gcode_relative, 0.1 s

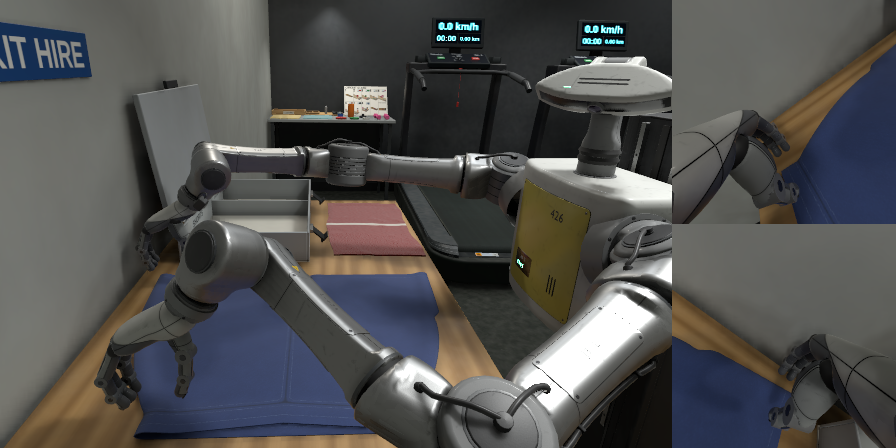R 882 -175 59, 0 -1 -100, 100 -3 0, 50, tips 13 18 134, 25 84 135, 6 84 135, -11 85 131. L 785 229 59, 0 0 -100, -100 3 0, 49, tips 13 -18 134, 25 -83 136, 6 -84 135, -11 -84 131. Base. Camera 585 734 479, -8 -94 -34, -100 8 2

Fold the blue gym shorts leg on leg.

T1 G91 G1 X-0.3 Y0.4 Z-5.5 A0.0 B0.0 C0.0 S49.9
T2 G91 G1 X-0.7 Y0.2 Z-5.3
